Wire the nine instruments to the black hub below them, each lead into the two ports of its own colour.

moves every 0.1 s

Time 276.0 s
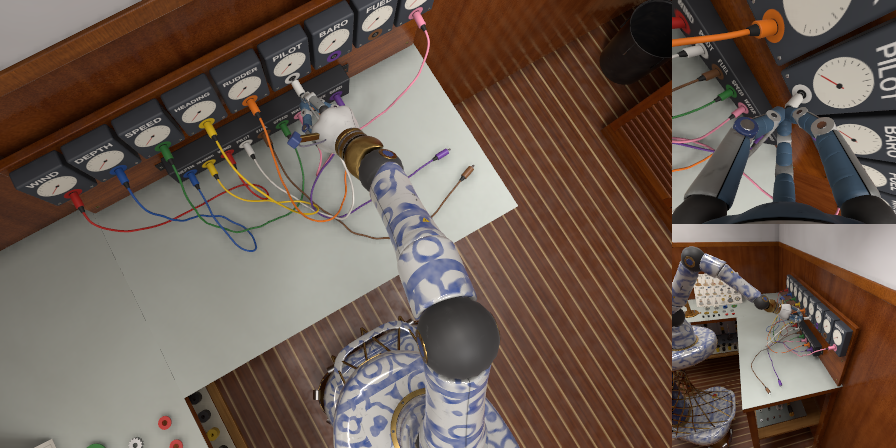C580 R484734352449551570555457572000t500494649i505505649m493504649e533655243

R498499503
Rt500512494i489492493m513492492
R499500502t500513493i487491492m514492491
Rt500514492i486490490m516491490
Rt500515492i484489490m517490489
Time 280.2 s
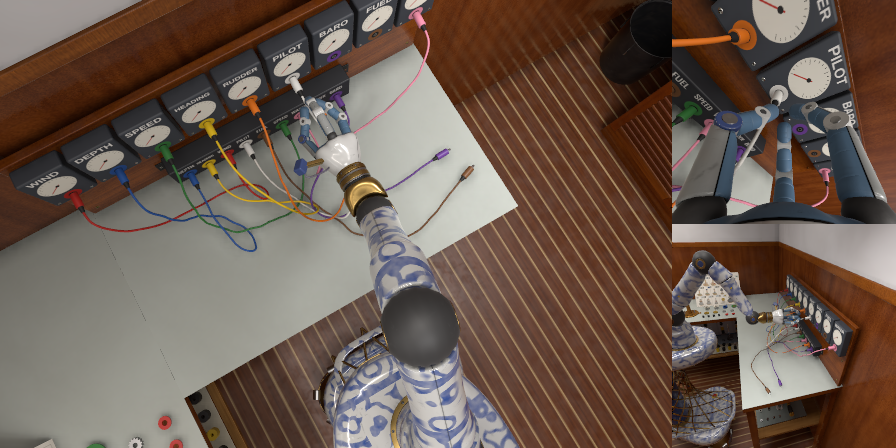C580 R487732348454510588573448544015t500484646i514508646m486508646e523660246

R529495485497509499500
R534504487496513499500
R538512489495517499500
R535520492494518498500
R531525493494518498500
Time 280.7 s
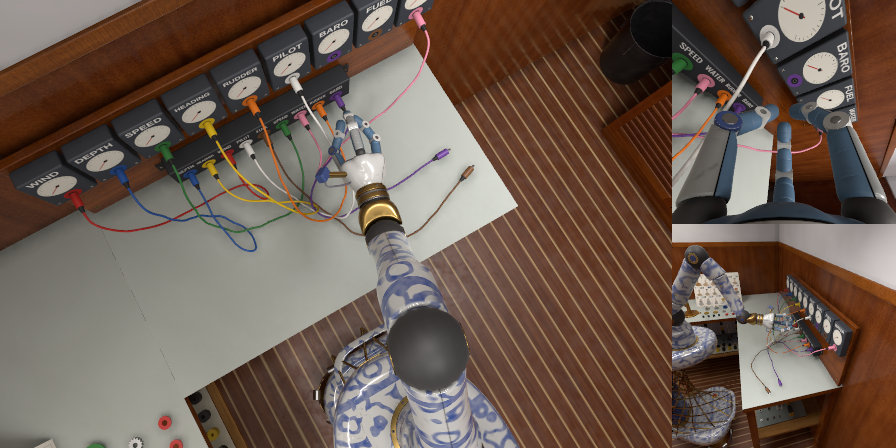C580 R505737342478518596581449528015t500484646i514508646m487508646e524655240

R528528494493519499500
R525528495493519500500e481509504
R522527495494519500500e480510505
R520527496494519500500
R520526496493520501500
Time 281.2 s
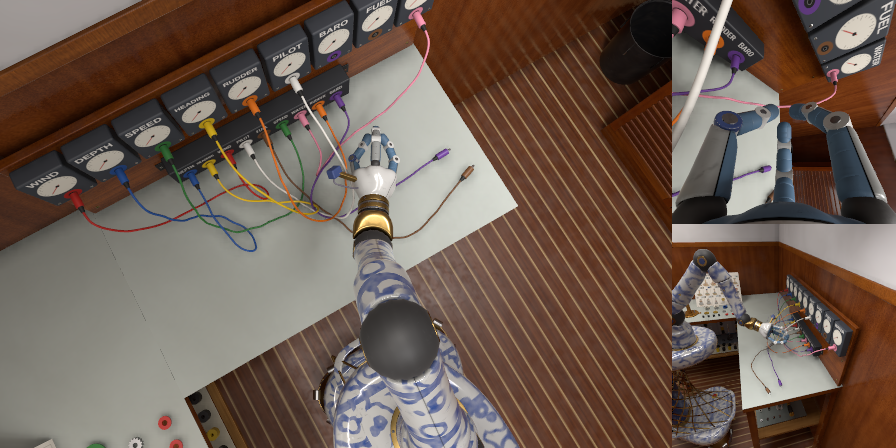C580 R519751339509529595587451506015t500484646i514508646m487508646e517659243

R519525497493520501500
R517523497494519501500
R516522497494519502500
R516521497494519503500
R516521497494518503500
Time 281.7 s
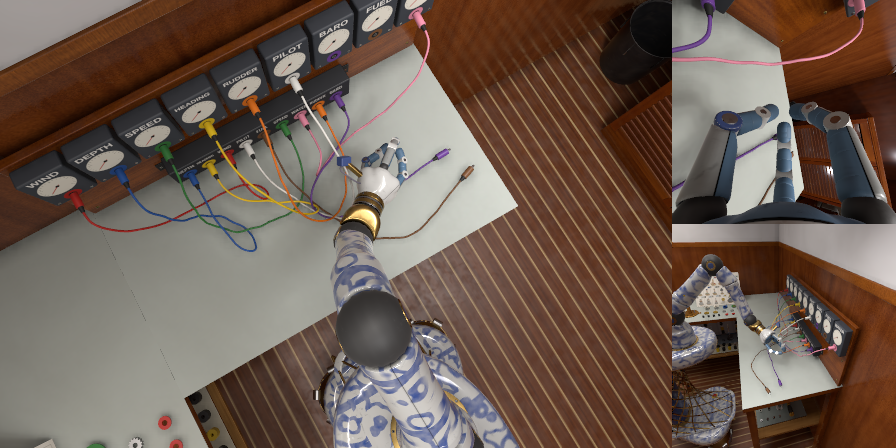C580 R529763337539540583587453482015t500484646i514508646m487508646e509666246

R517520498495518503500
R516519498495519503500
R515519498495519504500
R515519498495518504500
R516518498495518505500
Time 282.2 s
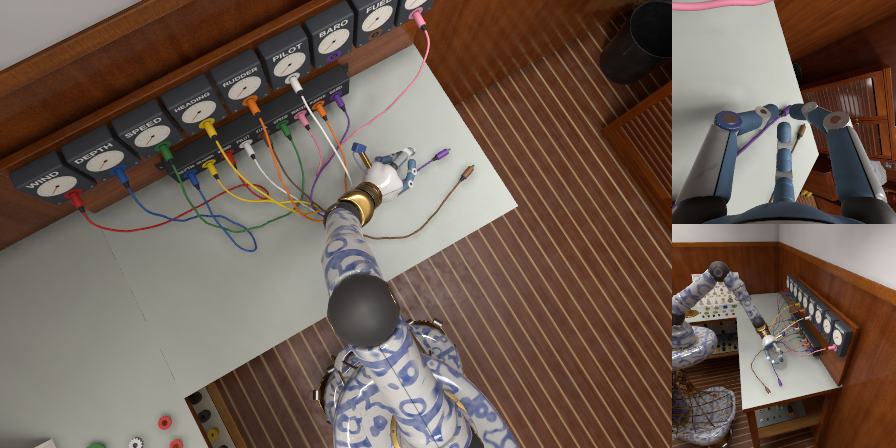C580 R538774336560549563580456459015t500484646i514508646m487508646e507673251

R515518498496518505500
R514517498497517505500
R512515498497515504500
R508510498498511503500
R506506499498507502500
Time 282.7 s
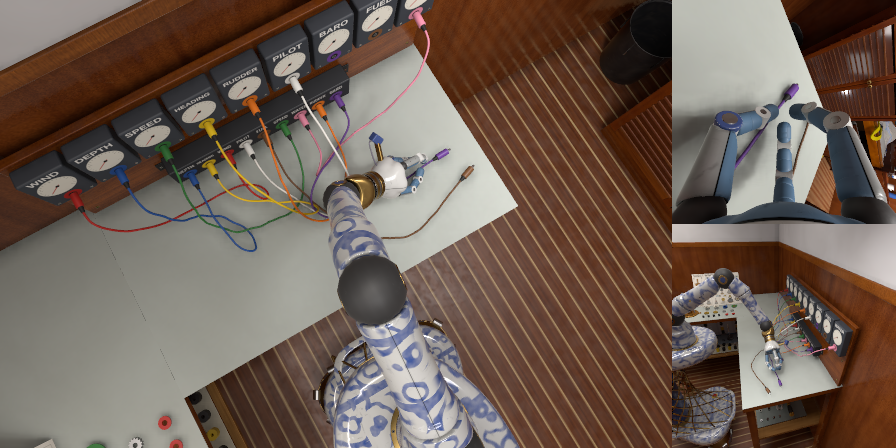C580 R544782334570557544570459442015t500484646i514508646m487508646e510680259

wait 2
R500500500
hold
R502500501
R508502504
R515506508501500500500
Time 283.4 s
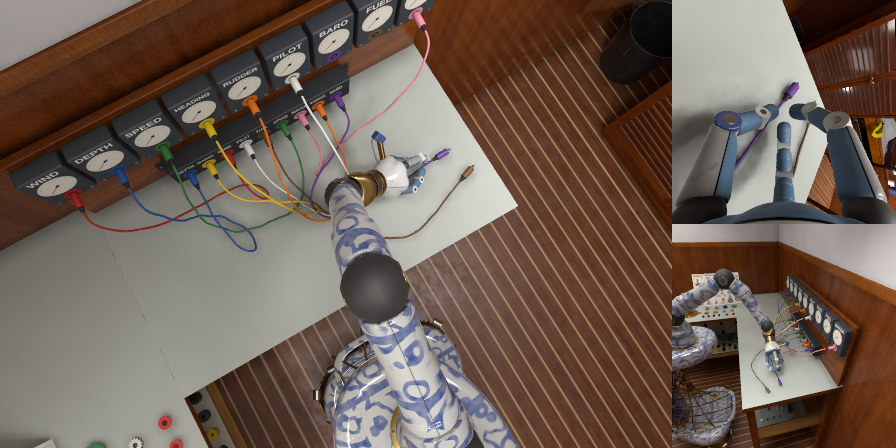C580 R545782335570558542569459441015t500484646i514508646m487508646e511681260

R518510510
R517512510501501500500
R511511507
R504508503500500500500
R501505500
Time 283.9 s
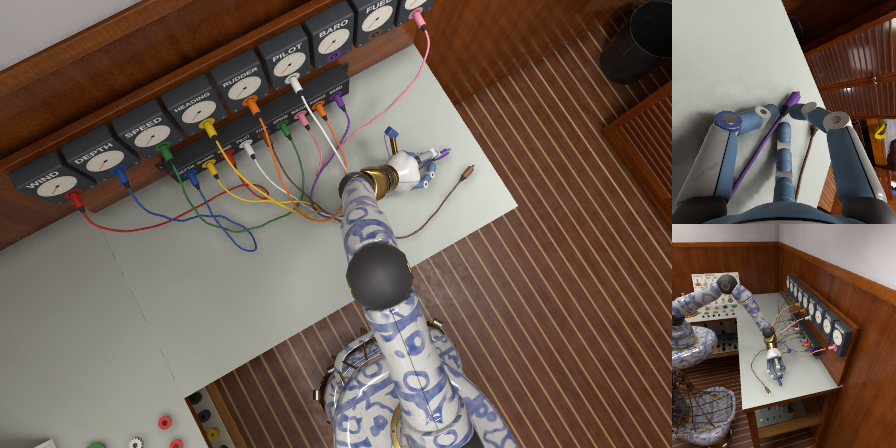C580 R552788339570557542569459440015t500485646i514508646m487508646e513686264

hold
hold
Rt500500501i498499500m501499500
Rt500503501i496498500m503497500
hold
Rt500503501i496498500m503497501
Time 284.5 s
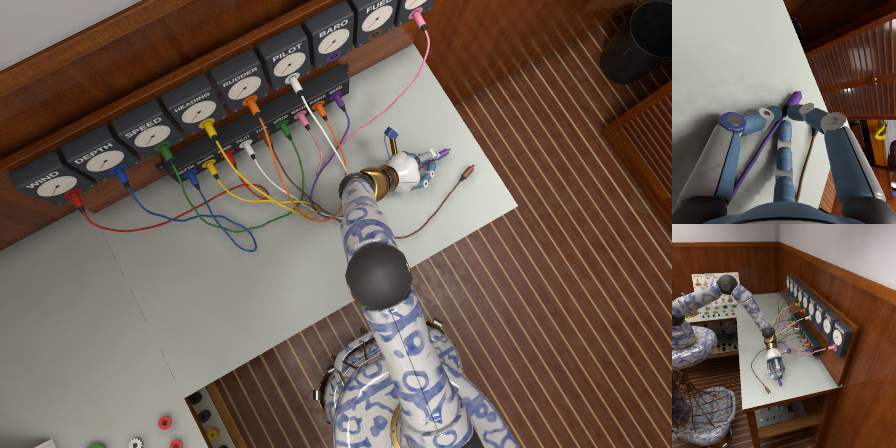C580 R552788339570557542569460440008t500489646i511506647m490507646e513686264

Rt500504501i496497500m503497501
Ri496497500m504497500
Rt500505500i495497500m505497500
Rt500506499i495497500m506496499
Rt500507499i495497499m502498499
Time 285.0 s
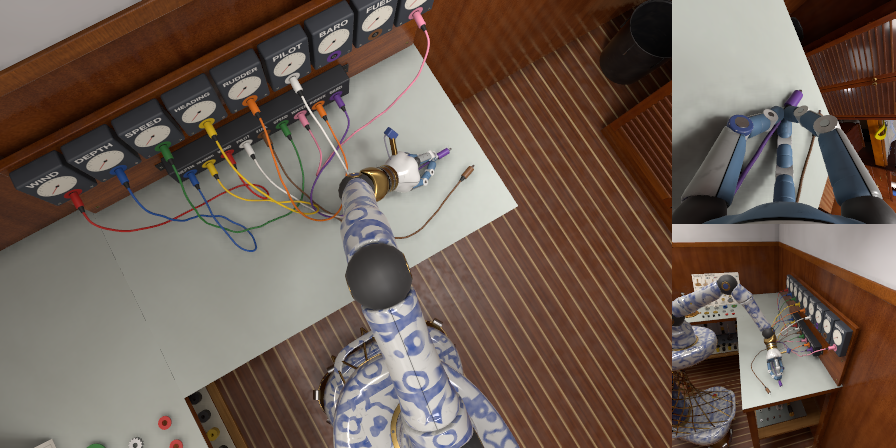C580 R552788339570557542569460440001t500492648i507504648m492506648e513686264

Rt500503499i493496499
Rt500519489i478487484m523485484
Rt500531477i464479465m537476465
R501500500t500527481i469481470m533479471
R500497500t500523485i474484477m528482478
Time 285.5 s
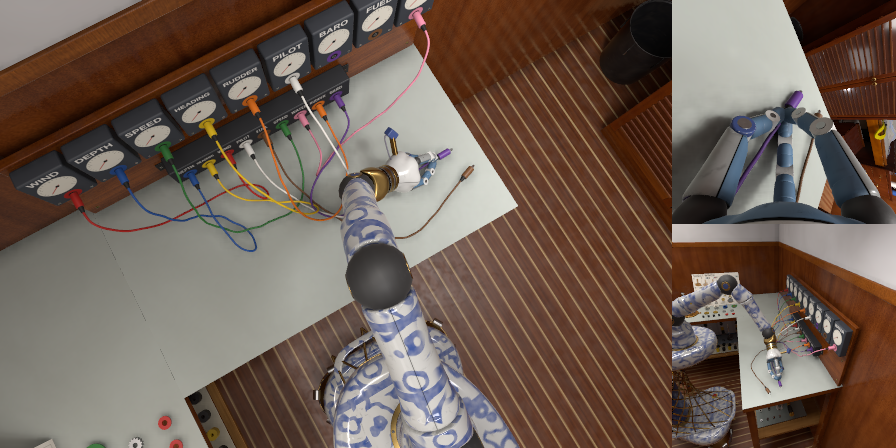C580 R552788339570557542569459440000t500494648i504503648m494505648e513686264

R500493500t500519488i478486482m523485483
R500487499t500515492i483489488m518488488
R500484499t500511494i489492492m513491492
R500488500t500509496i492494494m510493494
Ri491494494m511492494
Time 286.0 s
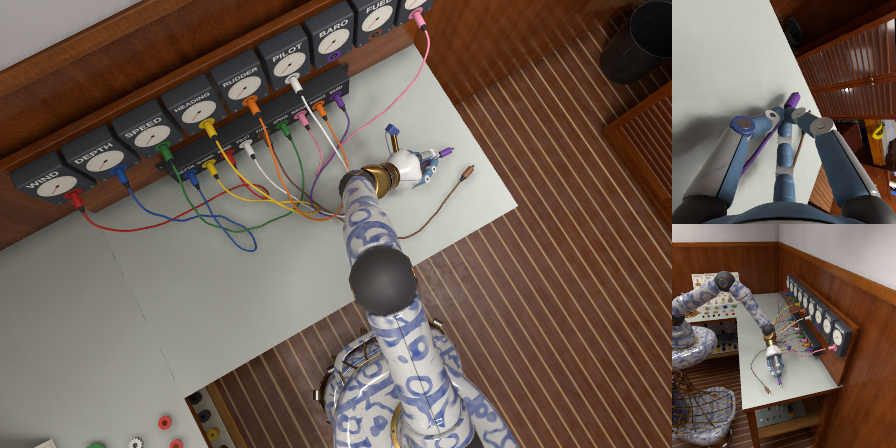C580 R552782338570557542569459440000t500493648i504503648m493505648e514682262

Rt500510495i490493493m512492493
Rt500511494i489492492m513491492
Rt500512493i488492491m514490491
R500499499t500513493i487491491m515490490
R500496496501498499500t500514492i486491490m516489489
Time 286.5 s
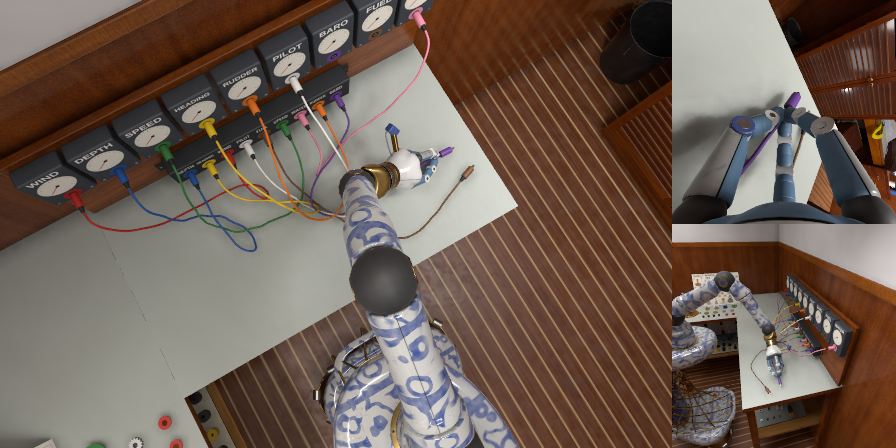C580 R552782338570557542569459440000t500493648i504503647m493505648e514682262

R499491491501496498500t500515492i485490489m517489489
R497484485502492497500t500514493i486491491m516490490
R494478481503489495500t500512494i488492492m514491491
R489472484505486494500t500511494i489493493m513491492
R484469490505484494500m512492493
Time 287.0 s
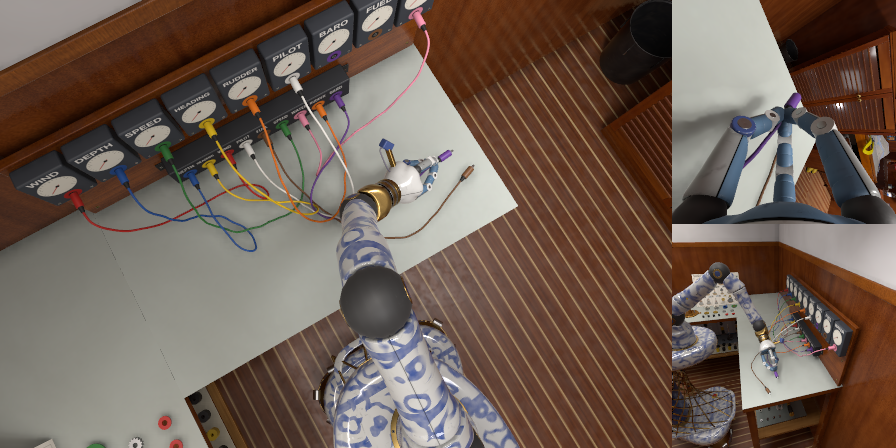C580 R549773332566550556575457450000t500493648i504503647m493505648e510672253

R479470501505483494500t500510495i490494494
R476472509506483494500i491494494m511492493
R473474515506483495500m511493494
R474476516506483496500m511492493
R476476516506482497500
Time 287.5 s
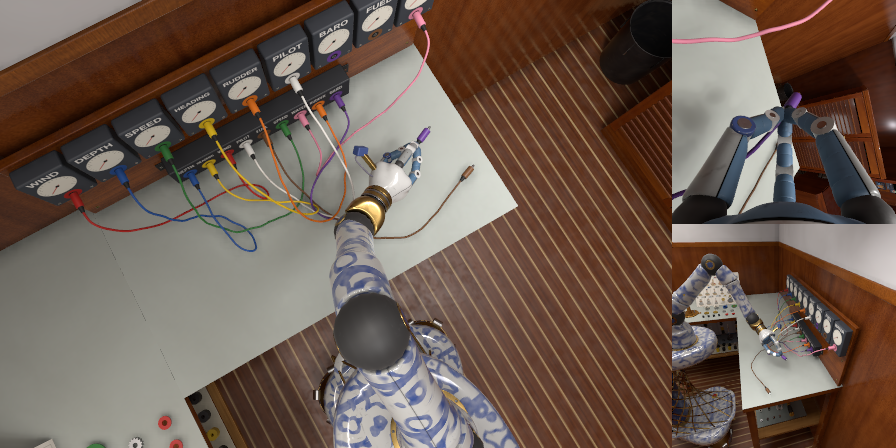C580 R536758337549538578584454470000t500493648i504503647m493505648e509665244

R478478515505481497500i490493493m512492492
R478478515504481498500t500512494i488492493m514491492
R478479514503481499500t500513493i487492491m515490490
R479479514502480499500t500514492i486491490m516489489
R481480514501480500500t500515492i485490489m517489489
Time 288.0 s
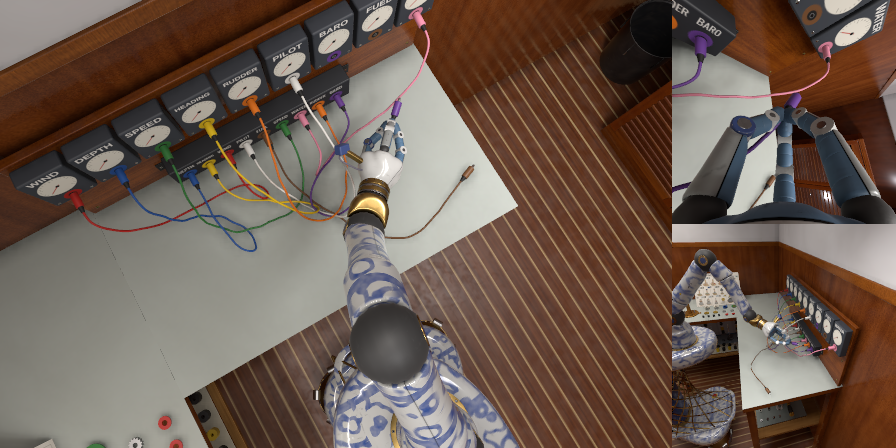C580 R524747345521531593588452496000t500493648i504503647m493505648e514659241

R481480514500480500500
R481481514499480500500t500510495i490493494m512492493
R482481514498480500500t500509496i492494495m510493494
R483482513497481500500t500510495i491494494m511492493
R484484513496481500500t500511494i490493493m512492492
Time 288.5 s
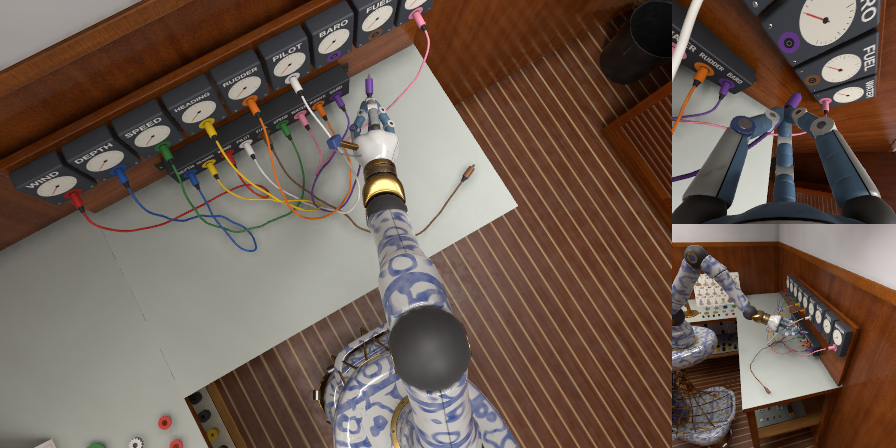C580 R513737352489533594584452527000t500493648i504503648m493505648e526654240

R486488513495480500500t500512494i489492493m514491492
R489492514495480499500i487492492m515490491
R492495514495481498500t500513493i486491491m516490490
R494499512495483498500t500514492i485491490m517489489
R497500511495485498500t500515491i485490489m517489488
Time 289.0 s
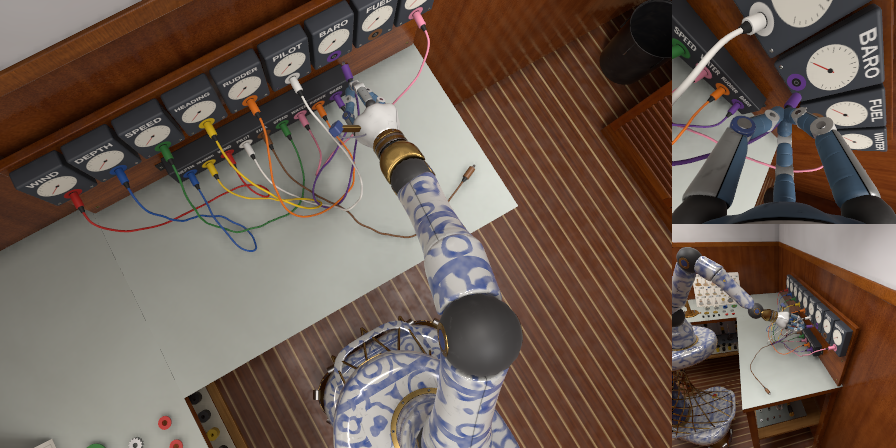C580 R506734358461542582569454556000t500493648i504503648m493505648e541656244

R499500508497489499500t500515492
R500500506498493499500
Rt500513493i487492491m515490490
Rt500510495i491494494m511493493
Rt500509495i492495495m510494494
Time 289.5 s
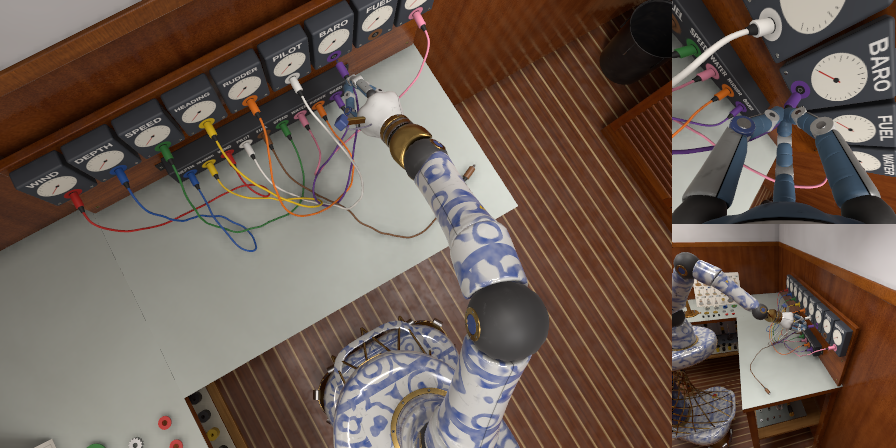C580 R506734361453545576561455565000t500493648i504503647m493505648e549658248

hold
hold
R499500502499499500500t500509496e499501501
R499500503499498500500
R499500504499498499500
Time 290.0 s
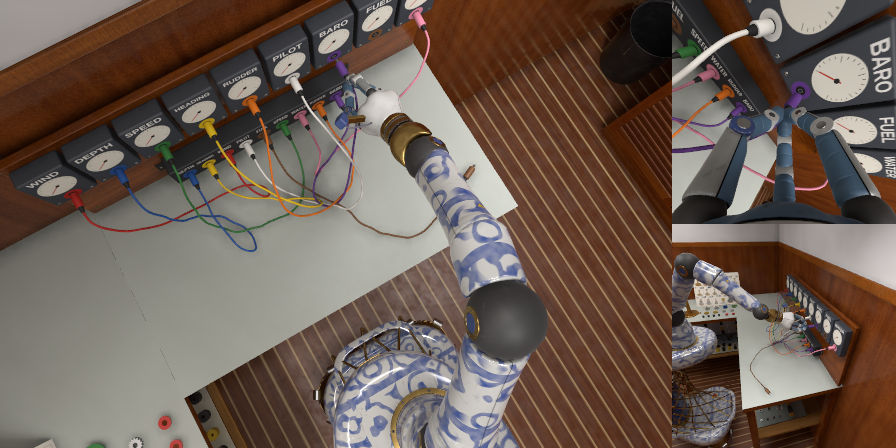C580 R506734361452546575561456566000t500493648i504503647m493505648e549659248

R499499504499498499500
R499500503
R499500503
R499500503
R498499503
